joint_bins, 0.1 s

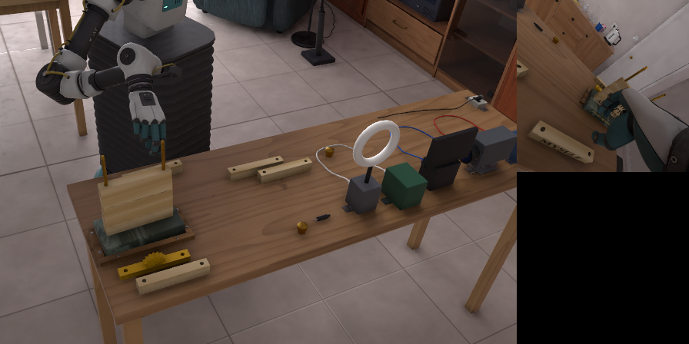R joints 16 51 124 17 -86 39, 501 -448 120, 16 -24 -96, 91 -35 24, 36, tips 15 21 125, 23 72 125, 6 72 125, -10 40 66, -21 39 60. Torso joints 209. Base. Camera 1364 -1164 968, -46 62 -63, 76 64 8

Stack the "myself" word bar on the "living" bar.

127 122 128 126 124 123 95 128 128 128 128 128 128 128 128 128 128 128 128 128 128 128 128 128 128 128
